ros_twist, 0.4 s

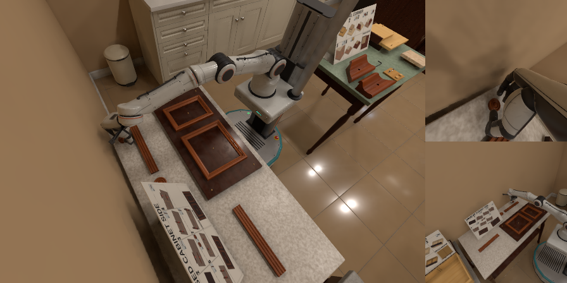R 878 -191 20, -1 1 -100, 38 -92 -1, 28, tips 23 33 155, 23 101 157, 9 62 105, -14 57 94, -30 55 84. Base. Camera 907 449 873, -38 -35 -86, -76 64 7

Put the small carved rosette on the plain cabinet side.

twist: {linear: {x: 0.001, y: -0.001, z: -0.003}, angular: {x: 0.00, y: 0.00, z: 0.00}}
gripper: {position: 0.027}
thumb: {thumb_x: 0.000, thumb_y: 0.000, thumb_z: 0.000}
index: {index_x: 0.000, index_y: 0.000, index_z: 0.000}
middle: {middle_x: 0.000, middle_y: 0.000, middle_z: 0.000}
ring: {ring_x: 0.000, ring_y: 0.000, ring_z: 0.000}
little: {little_x: 0.000, little_y: 0.000, little_z: 0.000}
cmd_vel: {linear: {x: 0.000, y: 0.000}, angular: {z: 0.000}}
